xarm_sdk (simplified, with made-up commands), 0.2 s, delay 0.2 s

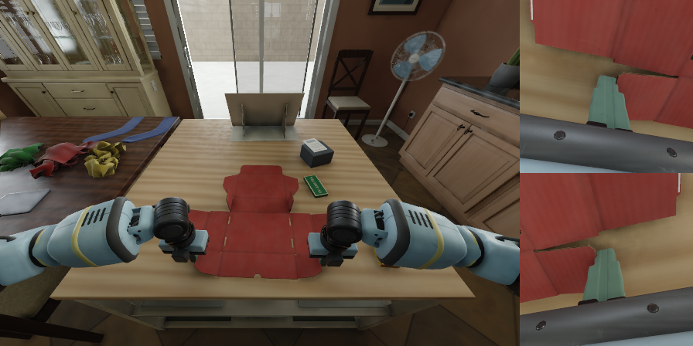R 411 -186 19, -1 -2 -100, -3 -100 2, 0. L 422 198 19, 0 1 -100, -3 -100 -1, 0. Base. Head 0 42. Camera 204 0 559, 74 0 -67, 0 -100 0
right.set_servo_cartesian([411.3, -186.3, 19.3, 178.8, 0.7, -2.0])
right.set_gripper_position(0)
left.set_servo_cartesian([422.2, 198.2, 19.0, -179.6, 0.2, -1.7])
left.set_gripper_position(0)
base.move(0.0, 0.0, 0.0)
head.move(0.1, 42.0)

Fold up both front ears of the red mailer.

right.set_servo_cartesian([412.5, -160.5, 52.3, 179.3, 0.6, -1.9])
left.set_servo_cartesian([421.0, 171.6, 51.7, -180.1, 0.2, -2.0])
left.set_gripper_position(1)
head.move(0.0, 42.0)
